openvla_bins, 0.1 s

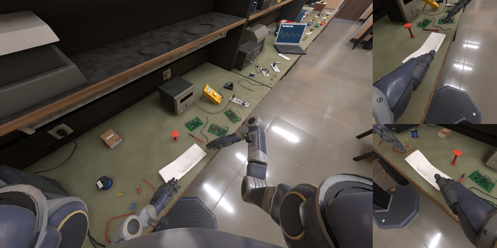R 218 173 716, -6 91 40, -93 -20 32, 28, tips 56 104 74, 26 141 100, 5 153 102, -19 144 98, -40 122 86. L -56 368 572, 48 63 61, -8 73 -68, 29, tips 56 -104 75, 26 -141 100, 4 -154 102, -20 -141 102, -40 -123 85. Camera 1522, 0 -60 -80

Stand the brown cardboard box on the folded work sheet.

129 128 128 129 128 127 76 128 128 128 128 128 128 128 128 128 128 128 128 128 128 128 128 127 127 128 128 128 76 128 128 128 128 128 128 128 128 128 128 128 128 128 128 128
